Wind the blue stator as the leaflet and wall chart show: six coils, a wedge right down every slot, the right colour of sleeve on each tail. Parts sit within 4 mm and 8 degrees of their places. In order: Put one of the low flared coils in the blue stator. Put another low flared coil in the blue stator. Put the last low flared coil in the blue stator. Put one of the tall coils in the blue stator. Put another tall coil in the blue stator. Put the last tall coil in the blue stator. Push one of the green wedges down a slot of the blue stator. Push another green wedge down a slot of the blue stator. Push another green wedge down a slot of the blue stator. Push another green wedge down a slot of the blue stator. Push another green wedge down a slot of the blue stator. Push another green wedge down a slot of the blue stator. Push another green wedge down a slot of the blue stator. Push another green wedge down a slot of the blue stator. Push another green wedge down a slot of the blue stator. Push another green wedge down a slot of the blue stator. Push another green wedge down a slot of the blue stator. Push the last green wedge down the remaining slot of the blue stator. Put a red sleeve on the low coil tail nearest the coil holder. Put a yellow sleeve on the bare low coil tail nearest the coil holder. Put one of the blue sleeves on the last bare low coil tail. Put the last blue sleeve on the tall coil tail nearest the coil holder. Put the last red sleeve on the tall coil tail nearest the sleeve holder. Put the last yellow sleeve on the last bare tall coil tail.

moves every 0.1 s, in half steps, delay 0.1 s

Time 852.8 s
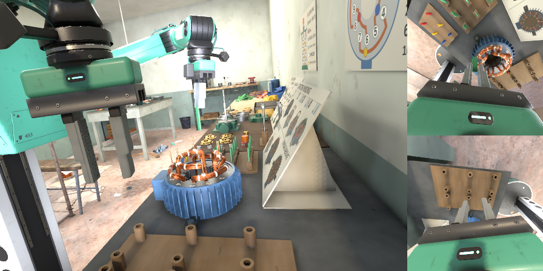C514 R468527317501600500400501496032e385471274 L494521420488599494545501411014e475456513

L462480391498472500500e512482406
L462482393500472500500e507480401
L465484398500472500500e503484404
L469502417498472500500
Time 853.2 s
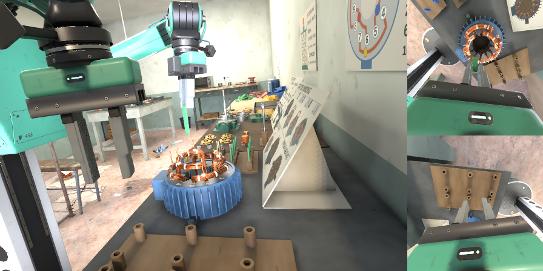C514 R468527317501600500400501496032e385471274 L487517400489599493560501420014e477452498

L482536453498478500500
L493556486498484500500
L498552502
L499538504
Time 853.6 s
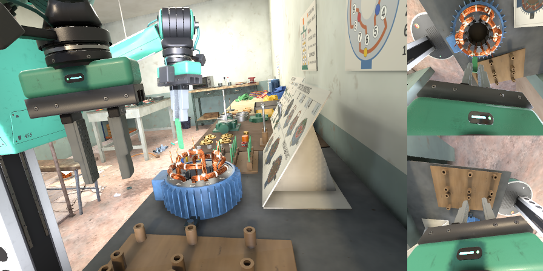C514 R468527317501600500400501496032e385471274 L484525390490599491571500430014e477454487

R498498502 L500524502
L498514502
hold
L499502504
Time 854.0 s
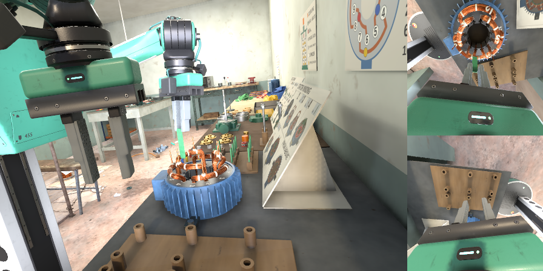C514 R468527317501600500400501496032e385471274 L484530390491599490571500430014e478457487

L499500504
hold
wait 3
L499496504
hold
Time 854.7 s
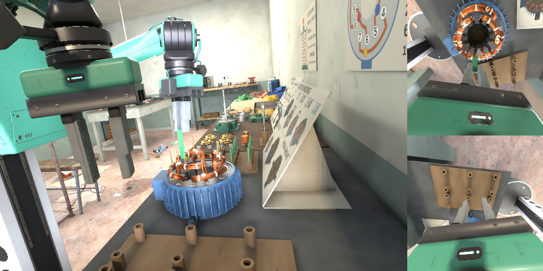C514 R468527317501600500400501496032e385471274 L484530390490599490571500430014e478457487

L497498503
hold
hold
L500520502e501508494
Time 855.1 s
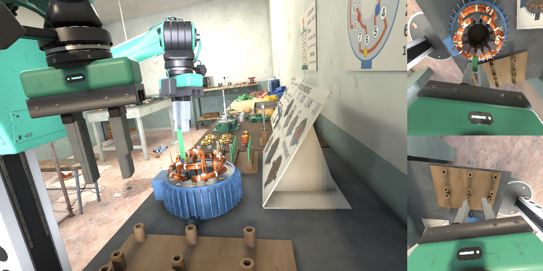C514 R468527317501600500400501496032e385471274 L484530391491599490571500430014e478457487

L500542502e504518491
L500550500
L500542500
L500530502
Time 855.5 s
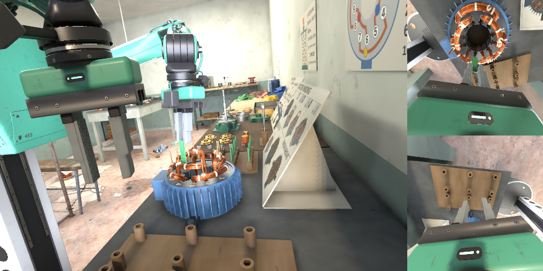C514 R468527317501600500400501496032e385471274 L484540390490599491571500430014e479461486

L497518503
L497510503498500498500
hold
hold
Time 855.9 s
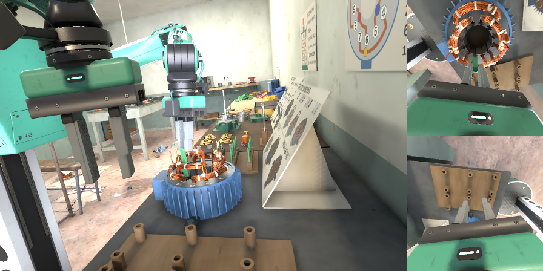C514 R468527317501600500400501496032e385471274 L484542390491599490571499430014e480463486

hold
L500502502
L502508502
L499514504
L499514504
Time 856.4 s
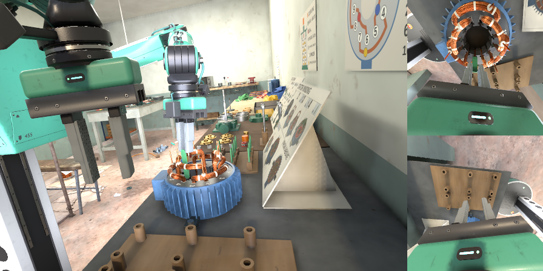C514 R468527317501600500400501496032e385471274 L485544390491599490571499430014e480463485

L500508502
L500502502
hold
hold
L500508502
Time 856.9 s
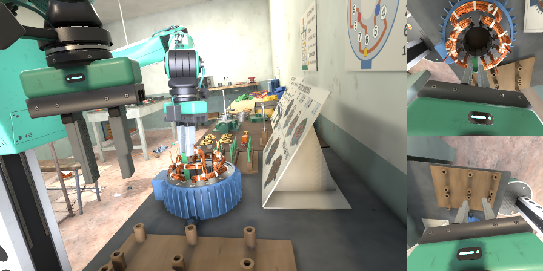C514 R468527317501600500400501496032e385471274 L485546390491599490571499430014e480465485

L498522502
L498538502498498498500
L498546502e503520488
L500540502
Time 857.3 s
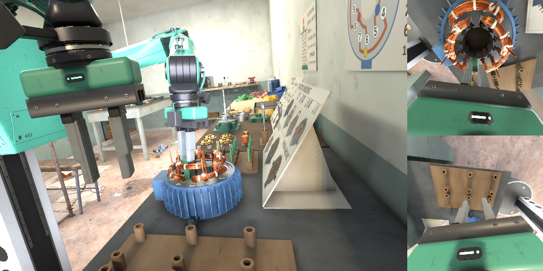C514 R468527317501600500400501496032e385471274 L485552390492599490572498430014e480468484

L500528502
L500514502
hold
L500500502
